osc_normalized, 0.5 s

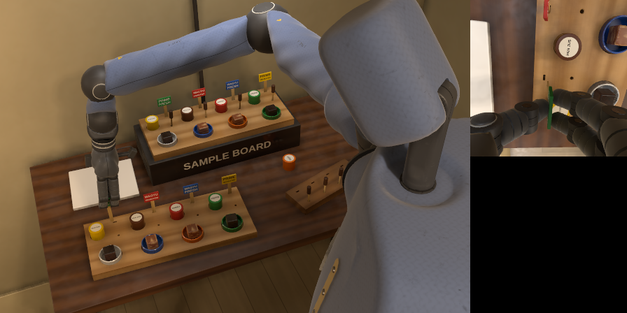R 805 -451 126, 9 12 -99, -57 82 5, 0, tips 0 -10 176, 15 12 178, -15 12 178. Base. Camera 110 559 1298, 23 -71 -66, -96 -27 -4

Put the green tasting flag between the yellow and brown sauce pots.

[-0.010, -0.035, -0.020, -0.018, 0.006, -0.028, 1.00, 0.000, 0.000, 0.000, 0.000, 0.000, 0.000, 0.000, 0.000, 0.000, 0.000, 0.000, 0.000]
